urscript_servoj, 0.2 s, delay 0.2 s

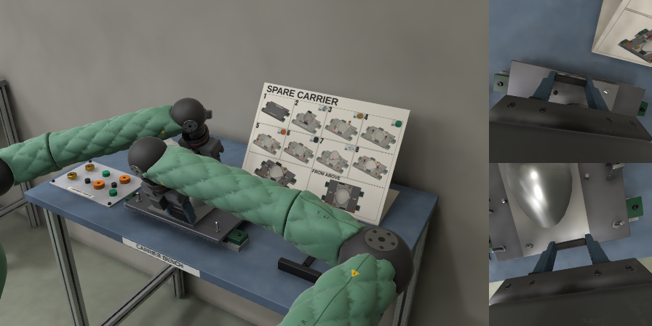R joints 95 10 -84 103 -109 95 89, 703 212 71, 40 2 -91, 5 -100 0, 55. L joints 87 47 -75 95 -109 88 49, 912 288 71, 39 2 -92, 5 -100 0, 55. Torso joints 473. Base. Camera 12 -466 726, 72 51 -48, 57 -82 -1
servoj([1.6551, 0.1675, -1.4743, 1.8055, -1.8941, 1.6542, 1.5574]) # right
rq_move(128) # right
servoj([1.5239, 0.8229, -1.3152, 1.6619, -1.8977, 1.5306, 0.8583]) # left
rq_move(128) # left
set_torso([0.473])
set_base([0.000, 0.000, 0.0000])

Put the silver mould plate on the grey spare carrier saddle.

servoj([1.6551, 0.1666, -1.4746, 1.8042, -1.8928, 1.6553, 1.5565]) # right
rq_move(98) # right
servoj([1.5237, 0.8221, -1.3171, 1.6636, -1.9048, 1.5288, 0.8599]) # left
rq_move(98) # left
set_base([0.000, 0.000, -0.0004])
